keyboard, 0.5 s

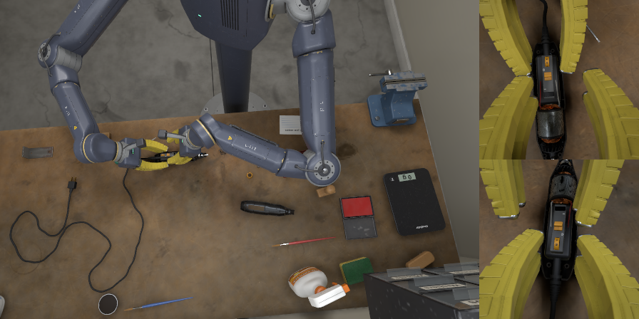R -274 967 237, 70 71 5, 7 0 -100, 37. L -236 944 257, -60 80 -4, -8 -2 100, 56. Camera 991, 0 97 23, 100 0 0

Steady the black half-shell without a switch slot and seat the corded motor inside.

R> x8 L> r8 x1
